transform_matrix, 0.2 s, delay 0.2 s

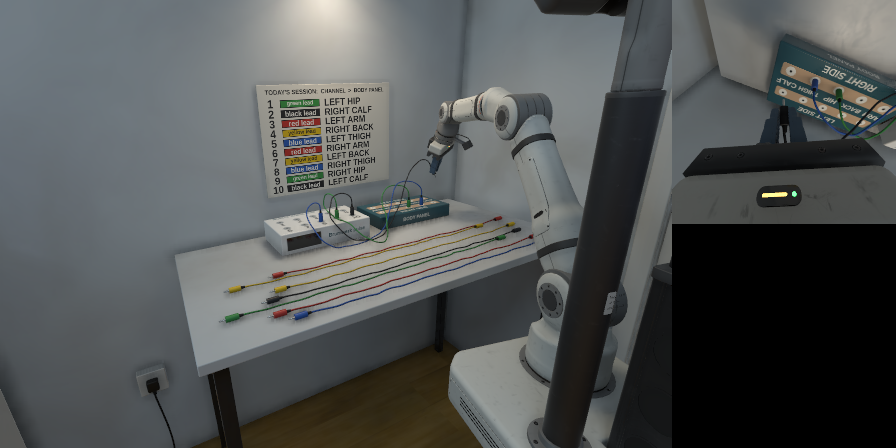R 771 -85 182, 45 -1 -89, -53 81 -27, 12. Base. Camera -399 573 427, 92 -22 -32, -24 -97 -4
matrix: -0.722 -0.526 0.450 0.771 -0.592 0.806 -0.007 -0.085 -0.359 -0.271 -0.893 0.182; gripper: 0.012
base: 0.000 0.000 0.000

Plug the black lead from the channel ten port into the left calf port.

matrix: -0.756 -0.327 0.567 0.821 -0.338 0.937 0.089 -0.084 -0.560 -0.124 -0.819 0.179; gripper: 0.000
